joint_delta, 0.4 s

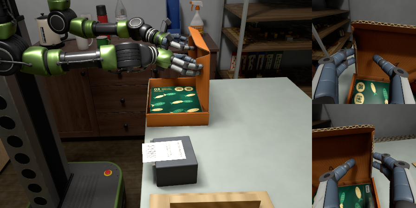R joints -7 -11 102 65 -33 31, 606 -125 219, 96 -7 -27, -6 -100 2, 40, tips 0 -29 145, 12 29 146, -12 26 146. L joints -12 -10 101 62 -29 35, 608 99 219, 96 5 -28, 5 -100 -2, 41, tips 0 30 146, 12 -30 147, -12 -27 146. Torso joints 748. Base. Camera 488 -889 526, -3 86 -51, 100 1 -4

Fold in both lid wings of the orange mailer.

R594486518541400450497t500500500i500498500m500495500 L554495511504462493494t500500500i500506498m500506499 B500500500
